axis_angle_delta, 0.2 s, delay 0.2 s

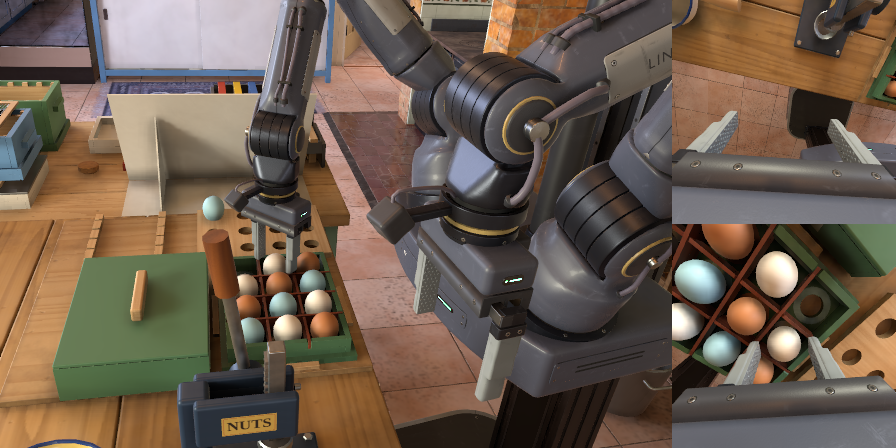R 373 -172 63, 0 0 -100, 60 -80 0, 58. L 327 302 269, 0 0 -100, 0 -100 0, 110. Base. Camera 593 659 631, -32 -81 -50, -94 33 6

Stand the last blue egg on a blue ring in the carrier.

right position: 0.6 -1.9 3.2
left position: 0.0 0.0 0.0
base: 0.0 0.0 0.0
